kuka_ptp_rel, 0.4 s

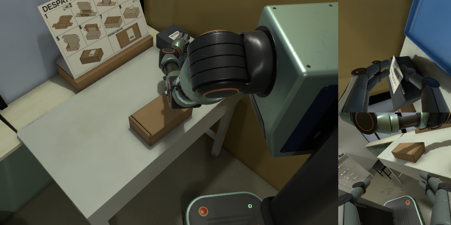R joints -19 1 118 67 -99 33, 289 -30 178, -10 90 -42, 91 -9 -41, 105, tips 0 -61 145, 12 61 146, -12 61 147. L joints 28 2 43 87 -28 -95, 728 160 83, 83 -44 -34, -30 16 -94, 19, tips 0 19 145, 12 -17 146, -12 -17 146. Torso joints 761. Base. Camera -288 378 926, 59 -9 -80, -12 -99 3

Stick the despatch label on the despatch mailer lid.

R: GRIP(105.3)
L: PTP_REL {A1 0.42, A2 0.20, A3 -1.24, A4 1.70, A5 -0.13, A6 -1.79}
L: GRIP(5.1)
L: SET_thumb({thumb_x 0.0, thumb_y -4.7, thumb_z 0.0})
L: SET_index({index_x 0.0, index_y 4.0, index_z 0.0})
L: SET_middle({middle_x 0.0, middle_y 4.0, middle_z 0.1})
